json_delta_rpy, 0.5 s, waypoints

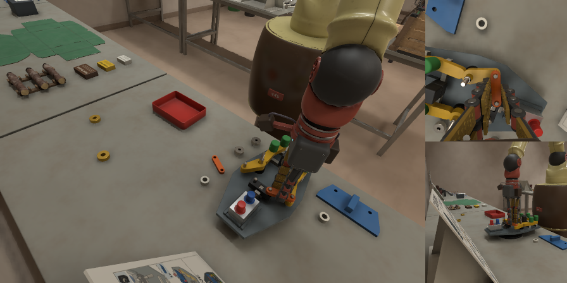R 590 204 92, 0 0 -100, 95 31 0, 17. Base. Camera 927 226 504, -60 -39 -70, -61 79 8

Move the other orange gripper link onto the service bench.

{"arm": {"position": {"x": 4.3, "y": 1.7, "z": 22.6}, "grip": 0.06}}
